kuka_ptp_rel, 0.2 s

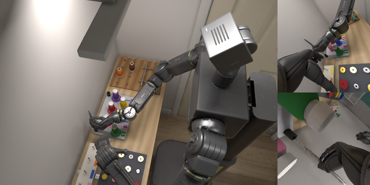R joints 37 15 -79 79 -58 -38 14, 582 43 155, 98 -18 -7, 18 98 -8, 7, tips 13 28 105, 18 48 105, 3 48 105, -10 46 102, -24 44 92. L joints 17 47 -26 115 63 -69 -19, 452 189 196, 0 0 -100, -57 82 0, 81, tips 13 10 103, 18 -89 104, 3 -89 105, -11 -90 102, -24 -88 86. Torso joints 819. Base. Camera 236 504 1201, 12 -54 -83, -98 -21 0

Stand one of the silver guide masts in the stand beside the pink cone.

R: PTP_REL {A1 -0.41, A2 -0.49, A3 -0.05, A4 -1.29, A5 -1.58, A6 0.23, A7 1.45}
R: GRIP(0.0)
